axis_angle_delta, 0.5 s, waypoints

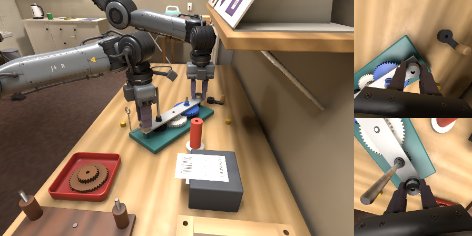R 417 -103 88, 0 0 -100, 53 -85 0, 31. L 578 109 76, 0 0 -100, 99 13 0, 31. Base. Camera 559 -579 409, -8 84 -54, 100 9 0

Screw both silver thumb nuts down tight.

right position: 0.0 0.0 0.0; rotation: 0.00 0.00 1.00 50.2; gripper: 3.7
left position: 0.0 0.0 0.0; rotation: 0.00 0.00 1.00 59.1; gripper: 3.7
base: 0.0 0.0 0.0
